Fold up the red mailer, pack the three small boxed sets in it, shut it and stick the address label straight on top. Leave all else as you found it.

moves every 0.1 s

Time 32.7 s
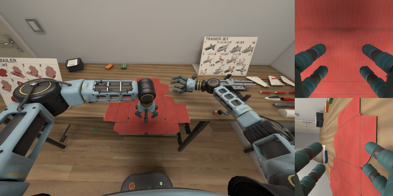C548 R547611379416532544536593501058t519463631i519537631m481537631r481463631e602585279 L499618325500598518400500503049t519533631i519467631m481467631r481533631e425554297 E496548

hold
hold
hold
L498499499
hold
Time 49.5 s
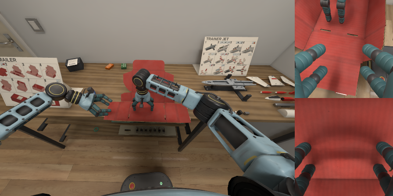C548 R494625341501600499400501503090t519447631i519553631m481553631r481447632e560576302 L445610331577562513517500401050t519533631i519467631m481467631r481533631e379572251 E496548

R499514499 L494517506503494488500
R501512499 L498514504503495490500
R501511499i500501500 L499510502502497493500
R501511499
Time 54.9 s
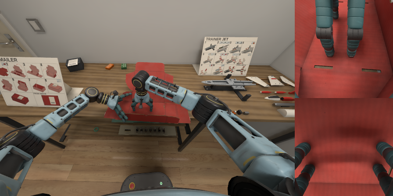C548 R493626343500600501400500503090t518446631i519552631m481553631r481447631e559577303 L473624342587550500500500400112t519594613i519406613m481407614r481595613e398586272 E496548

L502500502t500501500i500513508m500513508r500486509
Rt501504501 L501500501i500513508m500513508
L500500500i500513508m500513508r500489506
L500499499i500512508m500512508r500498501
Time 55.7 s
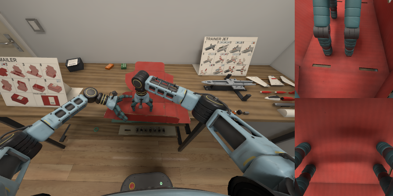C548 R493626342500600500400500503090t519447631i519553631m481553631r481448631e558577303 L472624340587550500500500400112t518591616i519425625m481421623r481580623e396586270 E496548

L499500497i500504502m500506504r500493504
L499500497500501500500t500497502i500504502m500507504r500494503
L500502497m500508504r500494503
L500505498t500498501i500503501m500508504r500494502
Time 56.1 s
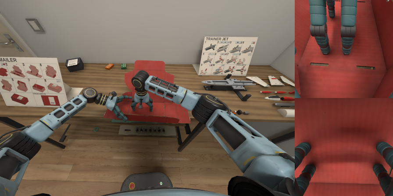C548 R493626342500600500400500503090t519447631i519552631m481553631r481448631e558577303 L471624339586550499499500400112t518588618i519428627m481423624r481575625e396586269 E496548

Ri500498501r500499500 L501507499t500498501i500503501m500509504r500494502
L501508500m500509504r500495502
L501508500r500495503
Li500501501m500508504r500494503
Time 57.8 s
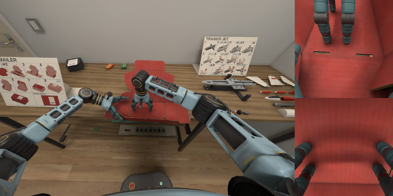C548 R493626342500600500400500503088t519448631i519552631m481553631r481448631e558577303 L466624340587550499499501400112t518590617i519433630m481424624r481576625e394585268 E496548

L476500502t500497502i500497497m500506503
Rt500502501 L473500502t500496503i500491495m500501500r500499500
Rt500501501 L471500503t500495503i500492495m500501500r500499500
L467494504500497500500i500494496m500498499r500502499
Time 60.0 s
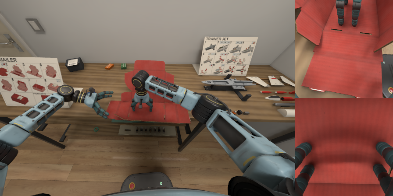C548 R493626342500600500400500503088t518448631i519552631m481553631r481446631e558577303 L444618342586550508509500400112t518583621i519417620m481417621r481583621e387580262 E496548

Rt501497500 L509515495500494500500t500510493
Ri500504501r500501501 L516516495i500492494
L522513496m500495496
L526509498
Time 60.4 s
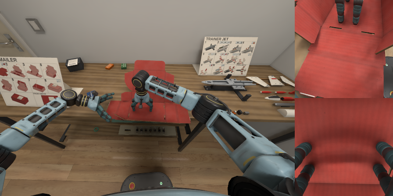C548 R493626342500600500400500503088t519448631i519552631m481553631r481446631e558577303 L449622341586550513514500401112t518593614i519408615m481409615r481591615e387581260 E496548

R502513498i500504500r500501500 L526508499
Rt500496500 L520505506
L513503513
L508501520
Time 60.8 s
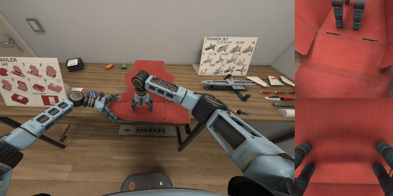C548 R493626342500600500400500503089t519448631i519552632m481553631r481446631e558577303 L455624342586550513514500401112t518593614i519408614m481407614r481592615e389584262 E496548

L507500521500501501500
Ri500505499 L510500517500506501500t500501499
L514500511500512501500
Rm500501500r500502500 L519500506500517500500
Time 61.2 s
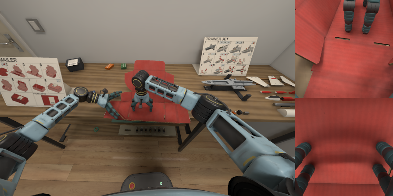C548 R493626342500600499400500503089t518447631i519552631m481553631r481446631e558577303 L458624348586550507508500400112t518594613i519408614m481406613r481592615e395585270 E496548

Rt501496500 L522500504500519500500
Ri500505499 L523500505500519500500t500502498
Rr500501501 L523500505500518501500
Ri500505499 L522500504500514501500i500498498
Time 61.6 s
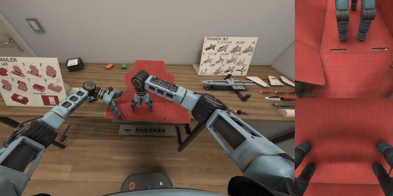C548 R493626342500600500400500503092t519447631i519555631m481552631r481448631e558577303 L465624349586549488486500401112t518594613i519407614m481406613r481592615e407584281 E496548

Ri500503500r500499500 L520500501500510501500
Ri500499501 L516500493i500497497
Ri500497501 L511500485
Ri500496501m500503501 L506500477i500496497e477505483
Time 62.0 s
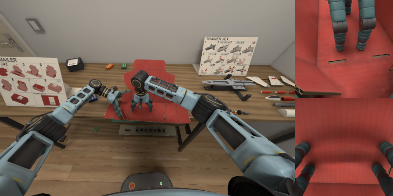C548 R493626342500600500400500503094t519446631i519556631m481552631r481447631e558577303 L470624347584550481478500403112t518594613i519407614m481406613r481592615e411584283 E496548

Rt500498499i500496500 L503500472e472504478
Ri500495500 L502501471500499500500t501502498
Rm500504500 L503500475500497500500
Ri500496500 L507501484499492500500i500503503
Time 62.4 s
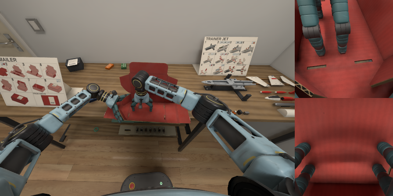C548 R493626342500600501400500503091t519446631i519553631m481552631r481447631e559577303 L471624338585550483480501402112t519595613i519401608m481406613r481592615e401585276 E496548

Rt501498500 L511500494499487500500t500502498i500504504
L511500504499487500500i500506505
Rt500499501i500498501m500504501 L508500511500490500500i500505505
Rm500505500 L506500517500493500500
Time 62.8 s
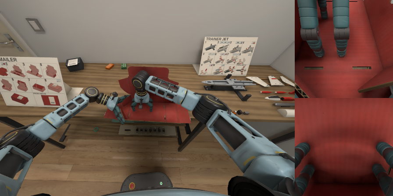C548 R493626342500600501400500503090t519446631i519552631m481551631r481446631e559577303 L473624338586550493492500400112t518597610i519407614m481406613r481592615e398586272 E496548

Rr500501501 L505500521t501499501
L505501517500496501500t501498502
Rm500506500
Ri500499501 Lt501497503
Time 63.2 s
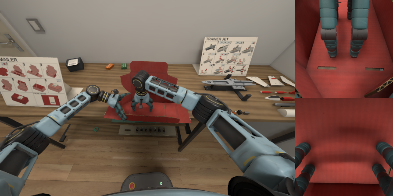C548 R493626342500600501400500503090t518446631i519552631m481552631r481447631e559577303 L473624343587549495495500400112t518597610i519407614m481406613r481592615e401586275 E496548

Li500500499
Rt501500501 Lt501496504
R503513499t501500500m500506499 Lt501495504
Ri500499500 Lt501495505i500497498
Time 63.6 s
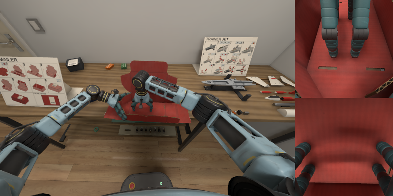C548 R493626342500600501400500503090t518446631i519553632m481552632r481447631e559577303 L473624343587549495495500400112t518597610i519409616m481406613r481592615e401586275 E496548

Rm500507499 L503501501t500497502i500499499m500513508r500487508
Rm500506499r500500499 L503501501t500500501m500513509
L501500499i500499499m500513508r500487508
Rm500501500 L501500499m500512508r500493505
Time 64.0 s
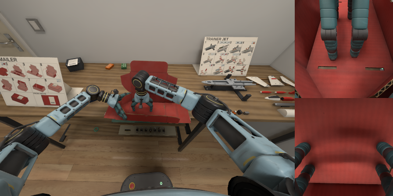C548 R493626342500600500400500503090t519446631i519553631m481558631r481447631e559577303 L473624343587550496495500400112t518596611i519409615m481418621r481583620e400586274 E496548

Ri500499501m500500499 L500500498m500510507r500502499
Rt501500501m500499500r500500501 L500500498t500496503i500507505m500501500r500498501
Rm500498500 L500500498500499500500t500495505i500512510m500501500r500495503
Rt501501501m500497500 L499500498500500500500t500496504i500511509r500493504
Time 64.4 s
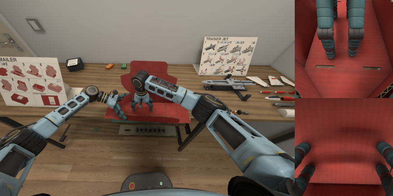C548 R493626342500600499400500503090t519446631i519553631m481557631r481447631e558576303 L472623342587550496496500400112t518594613i519411617m481424625r481582622e399586273 E496548

Rm500496500 L499500498t501495504i500507505m500502501r500492504
Rm500496500 L500501498500501501500t501495504i500503502m500503501r500493503
L500502498i500503501
Rm500497500 L500504499t500497502i500504502m500503501r500494503
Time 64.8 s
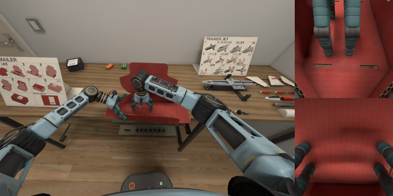C548 R493626342500600500400500503090t519447631i519553631m481554630r481447631e558576303 L472623341586550495495500400112t519590616i519414620m481426626r481576624e398586272 E496548

L501506500m500503501
Ri500499502m500498501 L501508500m500504502
Rt500501500 L501509500t500498501i500504503m500506503r500495503
Lr500494503
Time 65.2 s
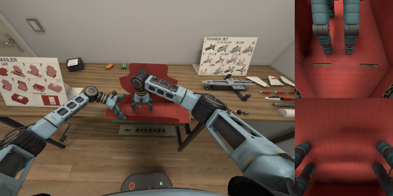C548 R493626343500600500400500503090t519447631i519553631m481553631r481447631e558577303 L471624341586550496495500400112t519589617i519416620m481426626r481576625e398586273 E496548

Lm500507503
Lt500495503i500507504m500504502
hold
Rr500499500 Lt500496503
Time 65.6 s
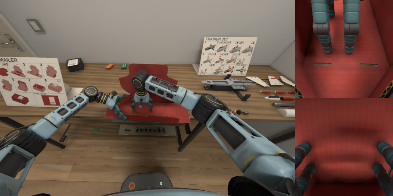C548 R493626343500600500400500503090t519447631i519554632m481552631r481448631e558577303 L471624341586550496495500400112t519586619i519417621m481426626r481576625e398586273 E496548

Lm500505502
Ri500498500 Lr500494503
R502511499t501498500i500500501m500502500r500496500
R502505499i500501500m500503500
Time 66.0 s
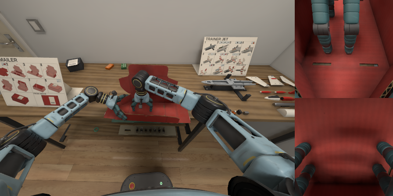C548 R493626343500600500400500503090t519447631i519553631m481552631r481447631e558577303 L471624341587550495495500400112t519586619i519418622m481426626r481576625e398586273 E496548

R502497499t501497500r500496500
R502489499t500498500m500503500r500495500
R504480499i500501500
R514469499500504502500m500501500r500499500
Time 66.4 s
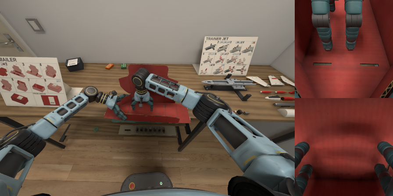C548 R494622342500600500400500503094t519445631i519555631m481556631r481443631e559576303 L471624341587550495495500400112t519586619i519419622m481427626r481576625e398586272 E496548

R526461498500509504500r500502500
R538455497500513505500m500499500
R545453496499516506500e549484497
R547458495498520508500e552482494
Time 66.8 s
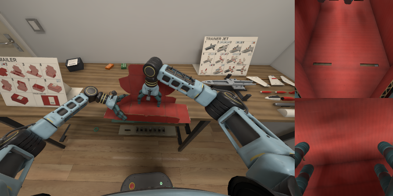C548 R505607341494600501402493518094t519445631i519555631m481555631r481445631e570573303 L471624341587550495495500400112t519586619i519419622m481427626r481576625e398586272 E496548

R547466494496524511500e554488488
R546478492493529514500e554500480
R545488490491533517500
R544494489490536518500
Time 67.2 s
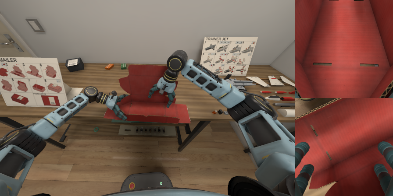C548 R520600338477597500416480550094t519445631i519555631m481555631r481445631e589571297 L471624341587550495495500400112t519586619i519419622m481427626r481576625e398586272 E496548

R543496489490538519500
R542499489488537519500
R541503489486536520500
R539509490482534520500
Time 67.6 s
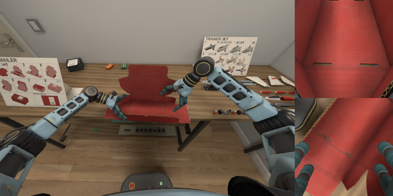C548 R533600334456590502450474583094t519445631i519555631m481555631r481445631e606575284 L471624341586550495495500400112t519586619i519419622m481427626r481576625e398586272 E496548

R537513491480533521500
R535516491478532521500
R535517491478531521500
R534519491479530521500
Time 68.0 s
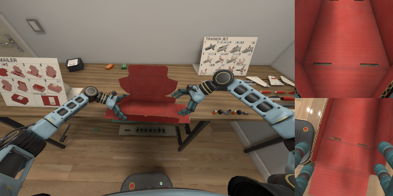C548 R544605331435576501490489599094t519445631i519555631m481555631r481445631e618573267 L471624341586550495495500400112t519586619i519419622m481427626r481576625e398586272 E496548

R533523489482528523500
R530535485490523526500
R528545483499519527500
R520538488504513519500
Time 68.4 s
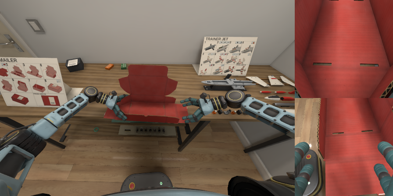C548 R554616326417554513517501599094t519444631i519555631m481555631r481445631e625564252 L471624341586550496495500400112t519586619i519419622m481427626r481576625e398586272 E496548

R512523495
hold
hold
hold
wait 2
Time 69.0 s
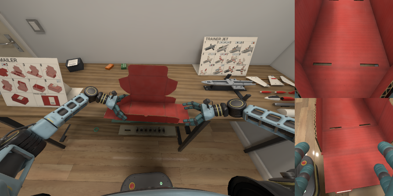C548 R556619326415550518521500598094t519444631i519555631m481555631r481445631e626561250 L471624341586550496495500400112t519586619i519419622m481427626r481576625e398586272 E496548

hold
R499501501
hold
hold
hold
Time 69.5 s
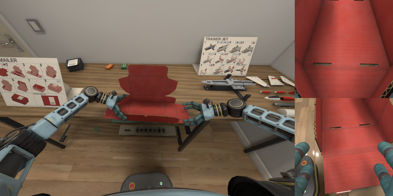C548 R555619326415550518521500598094t519444631i519555631m481555631r481445631e626562250 L471624341586550496495500400112t519586619i519419622m481427626r481576625e398586272 E496548

R486503496500511500500
R475507494500520500500
R473507503499521500500
R481505519500516500500
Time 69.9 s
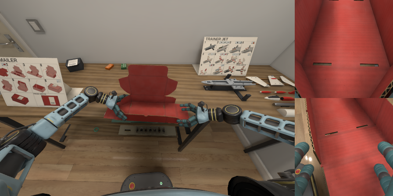C548 R550621326419550531536500593095t519444631i519555631m481555631r481445631e627558249 L471624341586550496495500400112t519586619i519419622m481427626r481576625e398586272 E496548

R490502538500510500500t500501500
R496500548500504500500
R497500547500494500500 Lt500497502i500505503m500505503r500492504
R495500538500484500500
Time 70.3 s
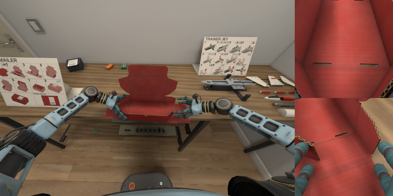C548 R547621341420550534539500592095t519444631i519555631m481555631r481445631e623573254 L471624341586550496495500400112t519585620i519419622m481426626r481576625e398586272 E496548

R490501523500474500500
R486500509500470499500t499502501
R485500490500476499500
R484500475
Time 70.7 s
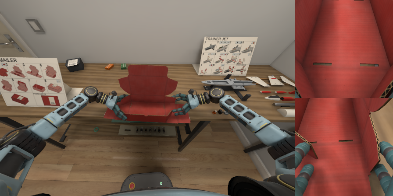C548 R543621342414550508510500600094t518445632i519555631m481555631r481445631e614584265 L471624341586550496495500400112t519585620i519419622m481426626r481576625e398586272 E496548

R481500473
R476500480
R472500491t501500500i500498500 Lt500496503i500506503m500507504r500491505
R469500498t501500499i500497500 Lm500507503
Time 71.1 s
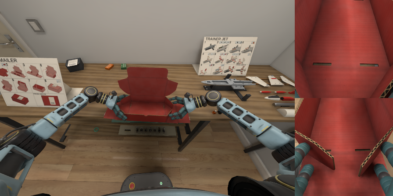C548 R535621336414550507508500600097t518445631i519558630m481555631r481445631e615584263 L471624341586550496495500400112t519585620i519421623m481426626r481576625e397586272 E496548

R468500501i500496501e491506511
R467500502i500495501 Lm500507503
R465500502t501500500
R466500502i500496501
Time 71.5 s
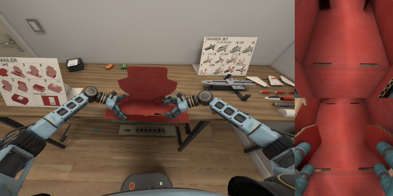C548 R525621337414550507508500600090t519446631i519552631m481555631r481445631e612586267 L471624341586550496495500400112t518585620i519421623m481427626r481576625e398586272 E496548

R473500502t501498500
R479500502i500501500
R487500501i500502500
R496500501i500503500
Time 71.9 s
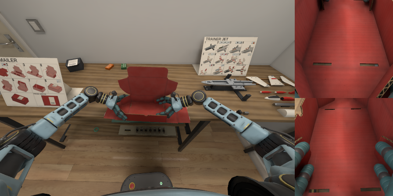C548 R519621337414550507508500600090t519445631i519552632m481555631r481445631e608589270 L471624341586550496495500400112t519585620i519421623m481427626r481576625e398586272 E496548

R516500499i500503499
R535500497501500500500t499499500i500503499
R550497495503499501500i500503499
R556493493506497502500t499498500i500503499
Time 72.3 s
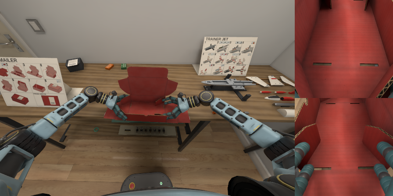C548 R530621336414550507508498600093t519445631i519554631m481555631r481445631e612586266 L471624341586550496495500400112t519585620i519421623m481426626r481576625e398586272 E496548

R557483489514492505500i500503500
R553476487520489507500t500499500i500501500
R537479489518491506500t500501500
R519487494i500499500
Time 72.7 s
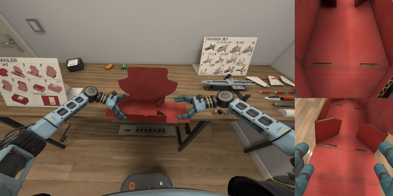C548 R546614332410543508499479598096t518444631i519556631m481555631r481445631e619579257 L471624341586550496495500400112t519585620i519421623m481426626r481576625e398586272 E496548

R506495498
hold
R500500500500499500500
hold
hold
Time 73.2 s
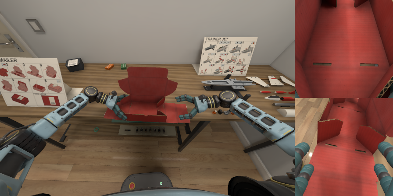C548 R547613332410542507498478597095t518445631i519555631m481555631r481445631e620579256 L471624341586550496495500400112t519585620i519421623m481426626r481576625e398586272 E496548

hold
hold
hold
R501501500
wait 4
L500500500500500500500
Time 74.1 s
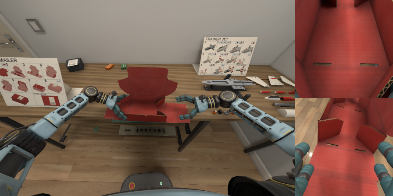C548 R547614332410542507498478597095t518445631i519555631m481555631r481445631e620579256 L471624341586550496495500400112t519585620i519421623m481426626r481576625e398586272 E496548

hold
hold
hold
hold
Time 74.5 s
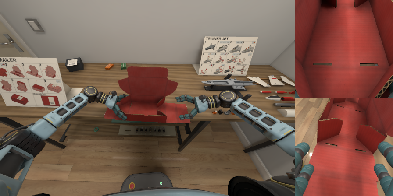C548 R547613331410542507497478597095t518445631i519555631m481555631r481445631e620578255 L471624340586551496495500400112t518584620i519421623m481427627r481575626e397586271 E496548

L500499499
hold
hold
hold
Li500504502m500504502r500495502
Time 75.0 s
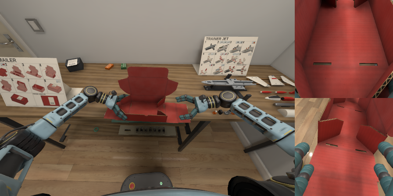C548 R547613331410542507497478598095t518445631i519555631m481555631r481445631e620578255 L471624340586551496495500400112t518584621i519421623m481428627r481574627e397586271 E496548

Lt500499501i500502501m500501501r500498501
Lt500501499i500499499m500499499r500501499
Lt500504498i500497498m500497498r500503498
Lt500503498
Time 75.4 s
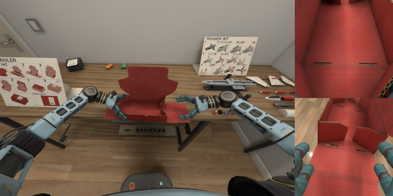C548 R547614331410542507497478598095t518445631i519555631m481555631r481445631e620578255 L471624340586551496495500400112t518586620i519420622m481427626r481575626e397586271 E496548

hold
hold
hold
hold
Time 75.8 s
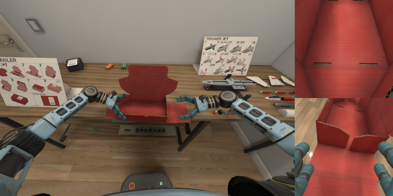C548 R547614331410542507497478598095t518445631i519555631m481555631r481445631e620578255 L471624340586551496495500400112t518588618i519418621m481425625r481577625e397586271 E496548

hold
L499500498
L498500498t500499501
hold
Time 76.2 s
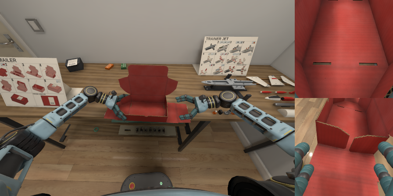C548 R547614331410542507497478598095t518445631i519555631m481555631r481445631e620578255 L471624340586551496495500400112t518588618i519418621m481425625r481577625e397586271 E496548

hold
Li500501501
hold
hold
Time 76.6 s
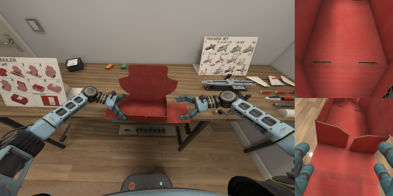C548 R547614331410542507497478598095t518445631i519555631m481555631r481445631e620578255 L470624340586551496495500400112t518587619i519418621m481425625r481577625e397586271 E496548

hold
L501507499
L502513499i500502501
L502516499499501499500
L501516499
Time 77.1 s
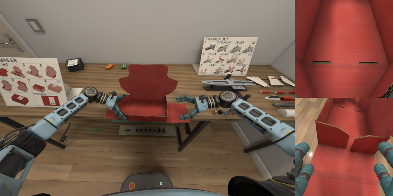C548 R547614331410542507497478597095t518445631i519555631m481555631r481445631e620578256 L471625341586550496495500400112t518587619i519418621m481424624r481578624e398587272 E496548

L501516499
Lm500504502
Lm500505503r500497502
Lm500506503
